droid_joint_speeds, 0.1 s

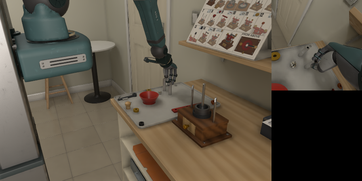R joints -20 72 86 -17 0, 640 233 77, 4 2 -100, 94 35 4, 9, tips 15 34 124, 24 58 125, 7 58 125. Torso joints 820. Base. Camera -37 -667 525, 42 81 -40, 88 -48 -4

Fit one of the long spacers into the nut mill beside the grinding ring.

[0.00, -0.43, 0.34, 0.08, 0.00, 1.00, 0.000, 0.000, 0.000, 0.000, 0.000, 0.000, 0.000, 0.000, 0.000, 0.002, 0.000, 0.000, 0.00]
